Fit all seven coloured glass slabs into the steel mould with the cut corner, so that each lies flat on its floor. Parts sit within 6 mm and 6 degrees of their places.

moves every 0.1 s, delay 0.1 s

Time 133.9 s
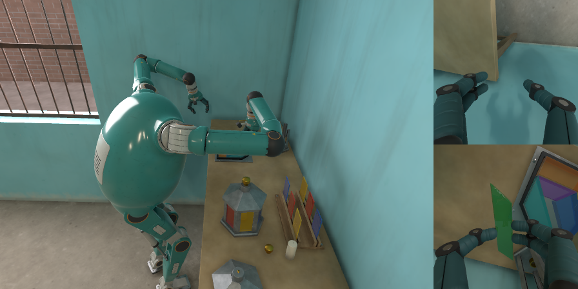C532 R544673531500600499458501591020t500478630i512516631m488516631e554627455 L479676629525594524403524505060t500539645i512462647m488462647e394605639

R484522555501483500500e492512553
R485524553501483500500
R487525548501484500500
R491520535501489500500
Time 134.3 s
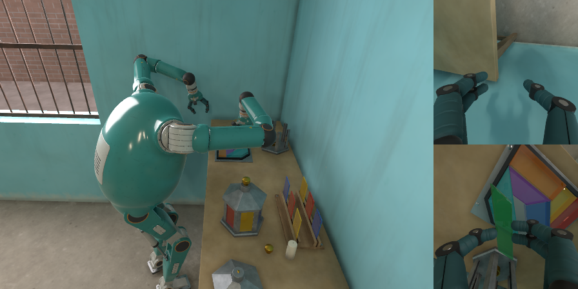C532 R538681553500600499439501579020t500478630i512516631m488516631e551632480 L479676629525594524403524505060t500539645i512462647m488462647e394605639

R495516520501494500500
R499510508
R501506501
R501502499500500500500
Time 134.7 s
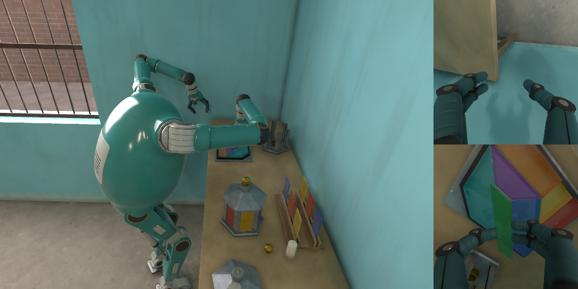C532 R536689564500600500430500572020t500478630i512516631m488516631e547636490 L479676629525594524403524505060t500539645i512462647m488462647e394605639

hold
R500500500
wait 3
R499500500500499499500
R497501500501499499500
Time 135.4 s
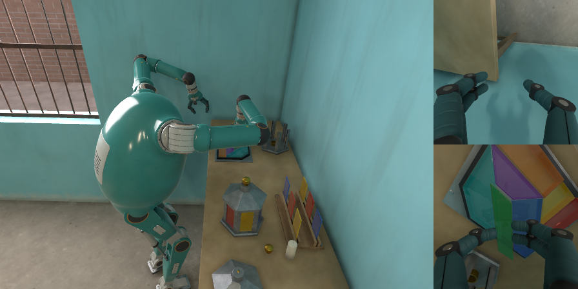C532 R536690563500600500430500571020t500478630i512516631m488516631e547636489 L479676629525594524403524505060t500539645i512462647m488462647e394605639

R497503500502499499500
R499504500
R500504500
R500504500
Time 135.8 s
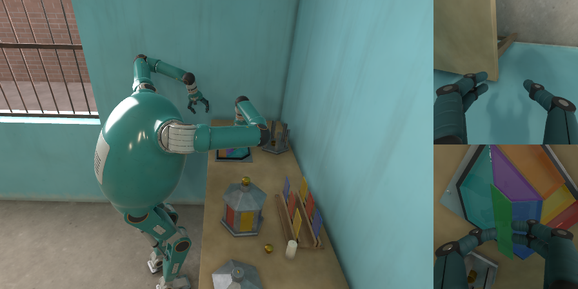C532 R535691563502600502429500570020t500478630i512516631m488516631e548637489 L479676629525594524403524505060t500539645i512462647m488462647e394605639

R500505500
R500505500
R500505500
R500505500
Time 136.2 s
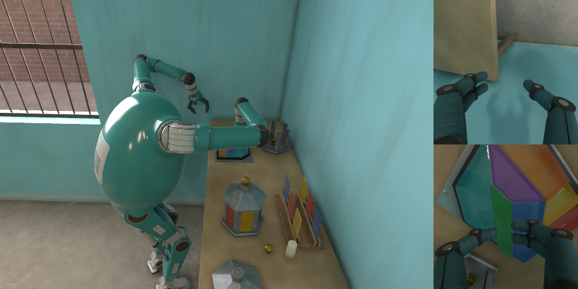C532 R535693563501600502429500571020t500479630i512516631m488516631e547639489 L479676629525594524403524505060t500539645i512462647m488462647e394605639

R500505500
R500505500
R500503500t500505498i500497499m500496498
Rt500499500i500499500m500499500
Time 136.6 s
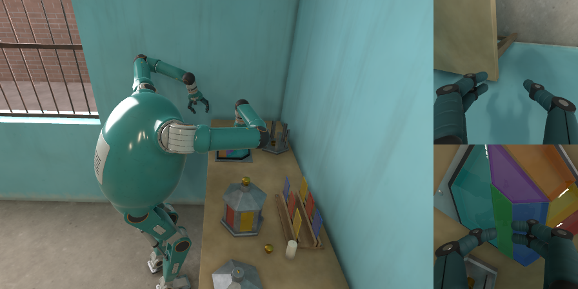C532 R535695563501600502429500571020t500479630i512516631m488516631e547640489 L479676629525594524403524505060t500539645i512462647m488462647e394605639

R500500500t500498500i500502500m500502500
Rt500497500i500503500m500503500
Rt500499500i500505500m500505500
hold
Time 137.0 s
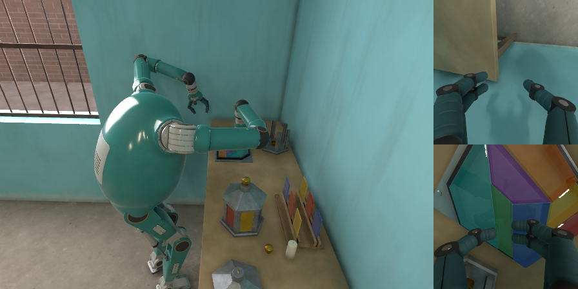C532 R535696563502600502429500571023t500477630i512517631m488517631e547640489 L479676629525594524403524505060t500539645i512462647m488462647e394605639

Rt500501500
Rt500501500
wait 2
R500497500
R500492500t500497500i500504500m500504500
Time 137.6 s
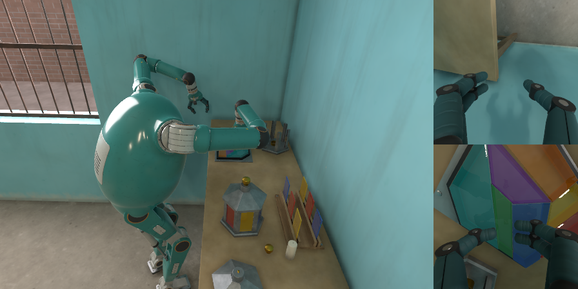C532 R535696563501600502429500571026t500478630i512521631m488521631e547640489 L479676629525594524403524505060t500539645i512462647m488462647e394605639

R500481500t500488501i500512501m500512501
R500469500t500487503i500513503m500513503
R498456498501500499500t500490503i500510503m500510503
R496448495504500498500t500496502e506471493
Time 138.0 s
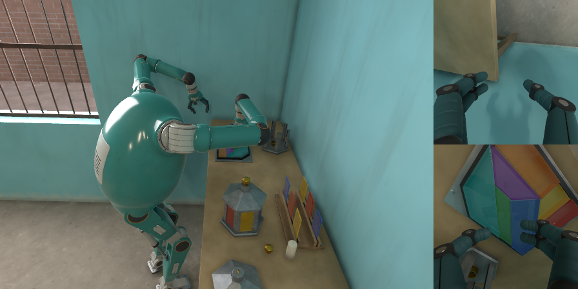C532 R535685563502600502429500570048t500467632i512532633m488532633e548636489 L479676629525594524403524505060t500539645i512462647m488462647e394605639

R492451486511500497500
R488459478517500495500
R488469476517500494500
R489476481514500495500
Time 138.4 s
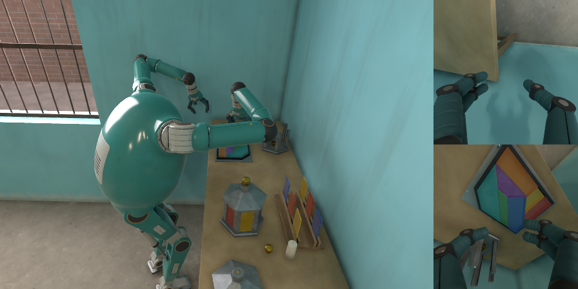C532 R531665557509597521429492570053t500464633i512534634m488534634e552627479 L479676629525594524403524505060t500539645i512462647m488462647e394605639

R493485489509500497500
R497493495504500499500
R499498498501499500500
hold
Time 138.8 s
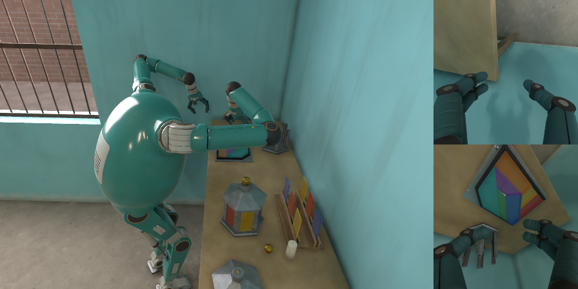C532 R529660553514594532428487568053t500464633i512534634m488534634e553625470 L479676629525594524403524505060t500539645i512462647m488462647e394605639

R500500500500500500500
hold
hold
hold
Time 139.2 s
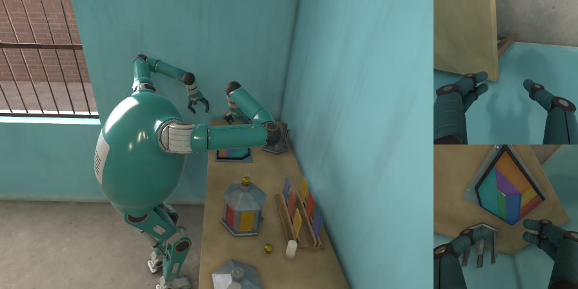C532 R529660553514594532428487568053t500464633i512534634m488534634e553625469 L479676629525594524403524505060t500539645i512462647m488462647e394605639

hold
hold
hold
hold
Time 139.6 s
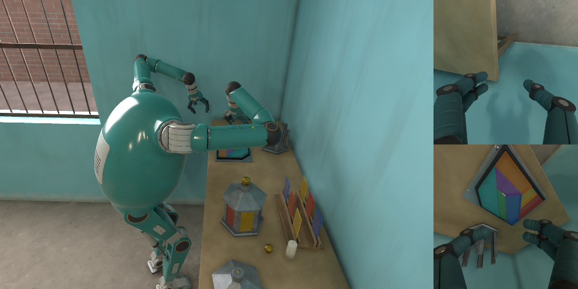C532 R529660553514594532428487568053t500464633i512534634m488534634e553625469 L479676629525594524403524505060t500539645i512462647m488462647e394605639

done
